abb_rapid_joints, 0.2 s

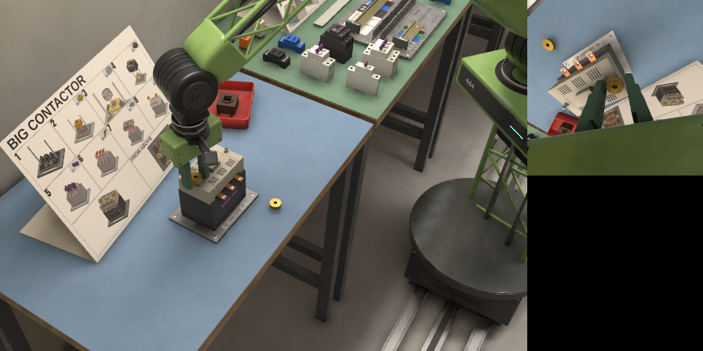R joints -10 46 78 0 56 -105, 982 161 128, 0 0 -100, 91 41 0, 32. Torso joints 629. Base. Camera 1154 1017 1024, -24 -66 -71, -94 34 1
MoveAbsJ [-9.9,46.4,78.2,0.2,55.6,-104.6], vmax, fine, tool0;
g_MoveTo 31.7;
Set_torso [629.5];
Set_base [0.0,0.0,0.0];

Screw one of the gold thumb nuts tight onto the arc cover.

MoveAbsJ [-9.9,46.4,78.1,0.1,55.6,-125.0], vmax, fine, tool0;
Set_base [0.0,-0.1,0.0];
